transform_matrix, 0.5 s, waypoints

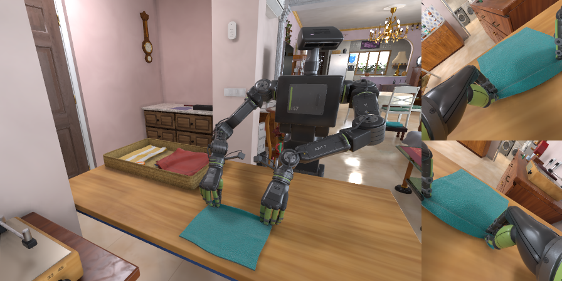R 595 -242 817, 5 15 -99, 100 0 5, 2, tips 15 32 125, 20 49 125, 4 50 125, -13 47 122, -27 49 110. L 603 -60 818, 4 -14 -99, -100 3 -5, 1, tips 15 -34 125, 20 -49 125, 3 -52 125, -13 -47 122, -28 -49 110. Base. Camera 1214 57 1295, -84 -44 -31, -46 89 -1
right matrix: -0.007 0.999 0.047 0.595 0.989 0.000 0.149 -0.242 0.149 0.047 -0.988 0.817; gripper: 0.002; thumb: 0.015 0.032 0.125; index: 0.020 0.049 0.125; middle: 0.004 0.050 0.125; ring: -0.013 0.047 0.122; little: -0.027 0.049 0.110
left matrix: -0.042 -0.998 0.045 0.603 -0.989 0.035 -0.143 -0.060 0.141 -0.050 -0.989 0.818; gripper: 0.001; thumb: 0.015 -0.034 0.125; index: 0.020 -0.049 0.125; middle: 0.003 -0.052 0.125; ring: -0.013 -0.047 0.122; little: -0.028 -0.049 0.110
base: 0.000 0.000 0.000

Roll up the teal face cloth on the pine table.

right matrix: -0.033 0.999 0.038 0.594 0.990 0.027 0.140 -0.243 0.139 0.042 -0.989 0.828; gripper: 0.000; thumb: 0.016 0.052 0.119; index: 0.020 0.042 0.122; middle: 0.004 0.047 0.123; ring: -0.013 0.047 0.121
left matrix: -0.018 -0.999 0.042 0.597 -0.991 0.012 -0.135 -0.059 0.135 -0.044 -0.990 0.830; gripper: 0.000; thumb: 0.017 -0.055 0.118; index: 0.020 -0.041 0.122; middle: 0.005 -0.047 0.123
